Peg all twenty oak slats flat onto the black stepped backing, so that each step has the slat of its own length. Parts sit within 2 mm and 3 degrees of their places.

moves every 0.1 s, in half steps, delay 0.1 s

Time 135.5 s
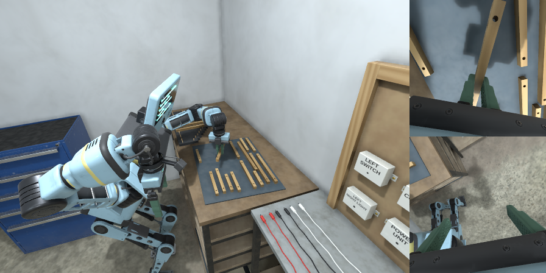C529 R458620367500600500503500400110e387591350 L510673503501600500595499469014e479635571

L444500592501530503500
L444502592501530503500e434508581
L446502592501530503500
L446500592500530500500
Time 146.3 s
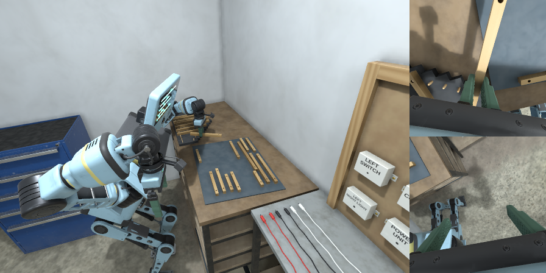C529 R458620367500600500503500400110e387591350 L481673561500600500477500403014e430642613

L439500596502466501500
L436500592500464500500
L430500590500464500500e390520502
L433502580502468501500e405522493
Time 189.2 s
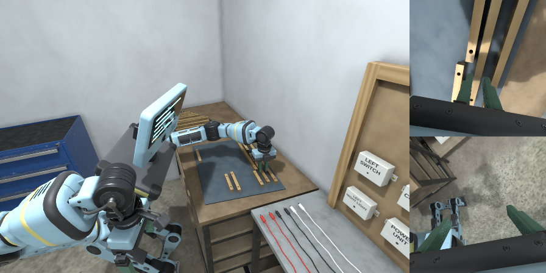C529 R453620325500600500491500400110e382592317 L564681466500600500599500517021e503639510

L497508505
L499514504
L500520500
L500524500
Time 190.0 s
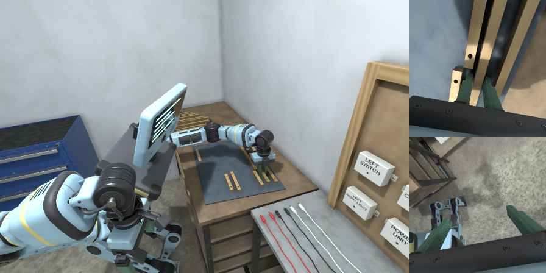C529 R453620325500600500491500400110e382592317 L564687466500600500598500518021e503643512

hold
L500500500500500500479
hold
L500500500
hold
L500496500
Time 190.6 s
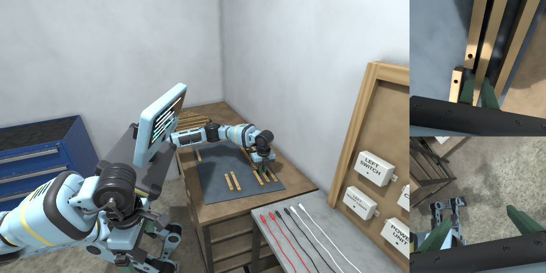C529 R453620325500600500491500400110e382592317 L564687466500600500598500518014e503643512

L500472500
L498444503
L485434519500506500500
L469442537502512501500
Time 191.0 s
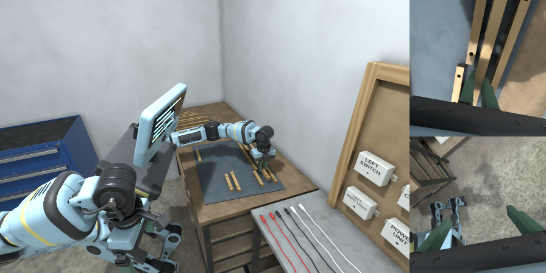C529 R454620325500600500491500400110e382592317 L563679467500600500599500517014e503640511

L453466565502518501500e476486581
L439488582500522500500e466502605
L433500590500524500500e454506612
L431502589501526503500e450510601
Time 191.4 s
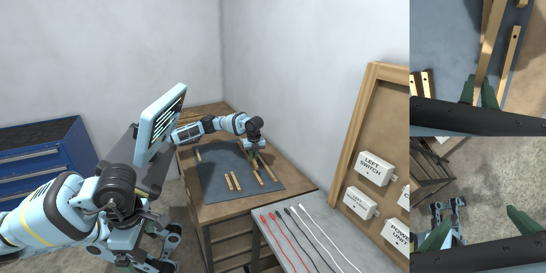C529 R454620325500600500492500400110e382592317 L552674481501600500600499503014e498637528

L430498588499526502500
L431504589501526503500
L431502589501526503500
L431502589502526501500
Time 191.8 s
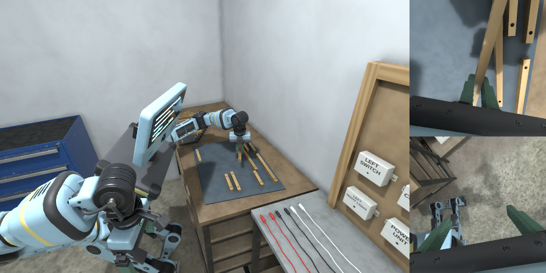C529 R453620325500600500492500400110e381591316 L537673500500600500599500483014e485640549

L431500589500526500500
L431500589499526502500
L431500589501526503500
L431500589502526501500
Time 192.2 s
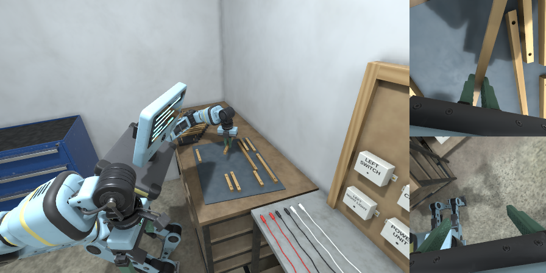C529 R454620325500600500492500400110e381591316 L520673522500600500592500462014e464643568

L431500589502526501500
L431500589502524501500
L434500588499524502500
L434500588499526502500
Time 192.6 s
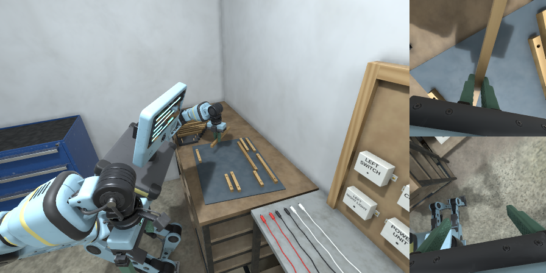C529 R453620325500600500491500400110e381591316 L507674538500600500585500447014e448644575

L433500587502526501500
L431500589502526501500e403508513
L433500587500526500500e409512508
L433500587500526500500e410510501
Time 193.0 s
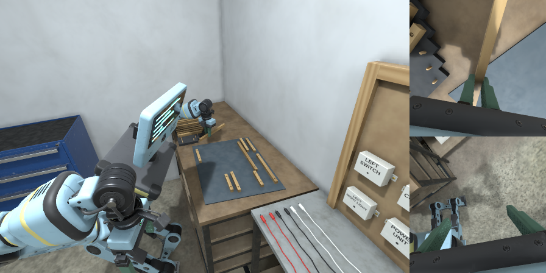C529 R454620325500600500491500400110e382591317 L492674558500600500573500431014e426646579

L433500587500524500500e411494495
L431502589502524501500e410476489
L433500587502526501500e416460484
L433498587500526500500e423452478
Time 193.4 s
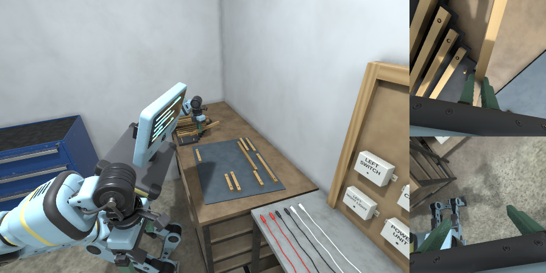C529 R453620325500600500492500400110e382591317 L477674577500600500559500419014e407645578

L433500587500526500500e431446474
L433498587500526500500e442456475
L434498588500526500500
L435502587501526498500e465486483
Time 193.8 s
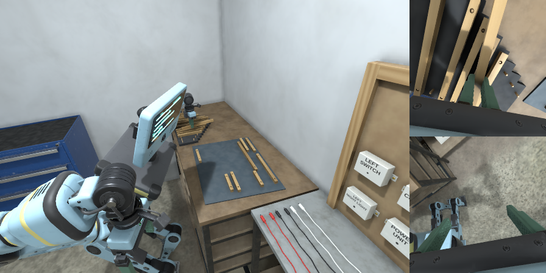C529 R453620325500600500491500400110e382591317 L462673595500600499542499409014e392634573

L444508573503522499500e476478486
L455510559502518501500
L472516537502512501500
L488518518
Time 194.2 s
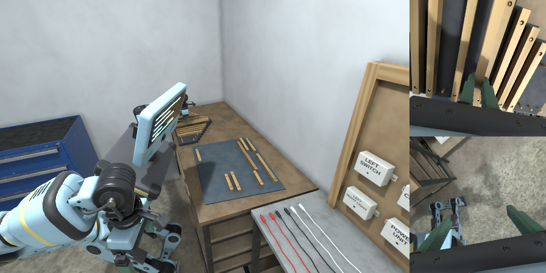C529 R453620325500600500492500400110e381591317 L451675610500600499528500404014e386631570

L495512507
hold
hold
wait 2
L500502500500502500500
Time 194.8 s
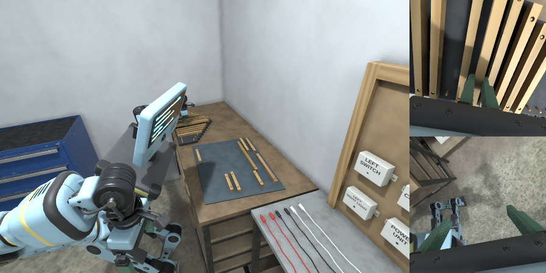C529 R453620325500600500492500400110e382591317 L450677611500600500527500404014e386632570

L500506500
hold
hold
hold
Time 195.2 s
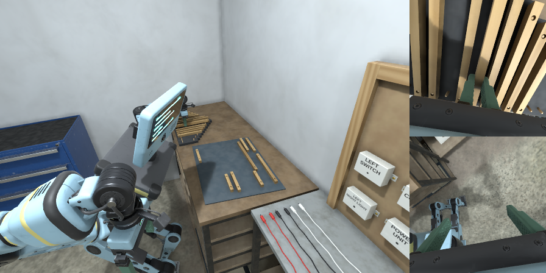C529 R453620325500600500491500400110e382591317 L450678611499600500526500403014e386632570

L500500500
L500502500499500497500
hold
hold
L500500500
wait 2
L500498500500498500500
L500498500499498502500
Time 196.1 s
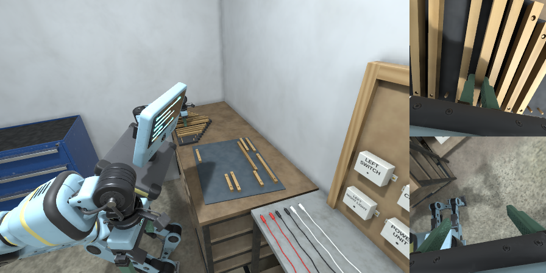C529 R453620325500600500491500400110e381591317 L450678611501600500526500403014e385632570

hold
hold
L500510500
L501520498
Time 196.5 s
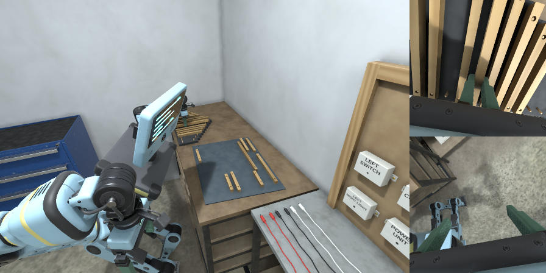C529 R454620325500600500491500400110e381591317 L450678611500600499527499404014e386632570

L501528498
L500528500
L500516500
L500504500
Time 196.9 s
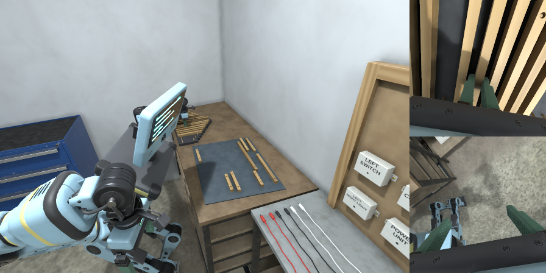C529 R453620325500600500492500400110e381591317 L450684611500600499527500404014e385633570

hold
hold
L500504500500500500510
L500504500500500500507
hold
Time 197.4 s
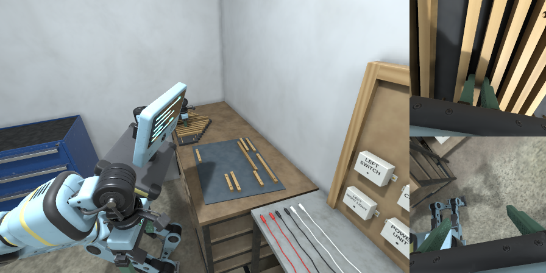C529 R453620325500600500491500400110e382591317 L450684611500600500526500404020e385633570

hold
L500486500
L500458500
L507446490500496500500
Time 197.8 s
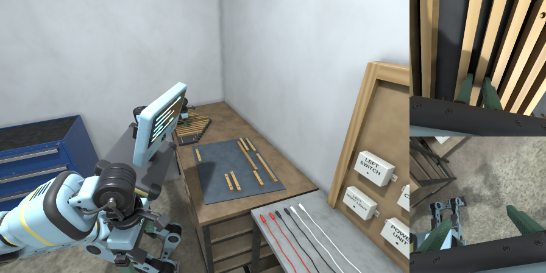C529 R454620325500600500492500400110e382591317 L450682611500600500527500404021e385633570

L521456473500490500500
L540474452500482500500
L559490432500476500500e525498510
L568498418500472500500e530504513
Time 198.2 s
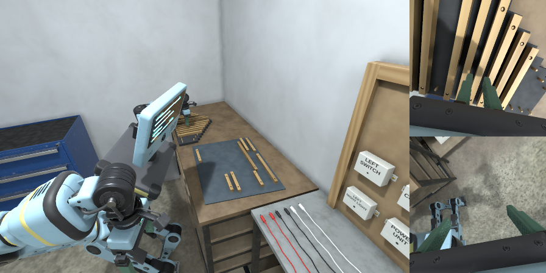C529 R453620325500600500491500400110e382591317 L458673602500600500538500408021e388630571

L571500415500470500500
L571500415500470500500
L572502416500470500500
L572500416498470499500
